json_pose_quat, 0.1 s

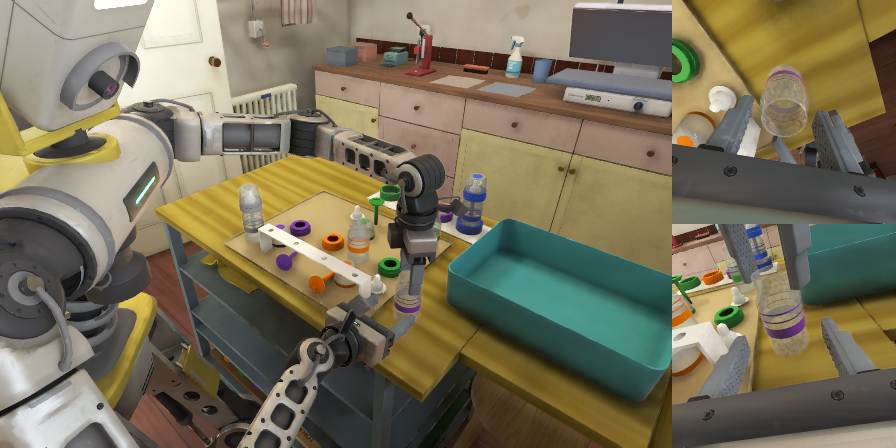R 463 58 59, 71 68 -19, 69 -73 0, 72. L 506 99 105, -1 0 -100, 3 -100 0, 60. Base. Camera 337 -503 603, 4 85 -53, 100 -6 -2
{"right": {"position": [0.463, 0.058, 0.059], "rotation": [0.236, -0.717, -0.285, -0.591], "gripper": 0.072}, "left": {"position": [0.506, 0.099, 0.105], "rotation": [0.002, -1.000, -0.013, 0.003], "gripper": 0.060}, "base": [0.000, 0.000, 0.000]}

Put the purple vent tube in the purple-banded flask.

{"left": {"position": [0.506, 0.099, 0.118]}}
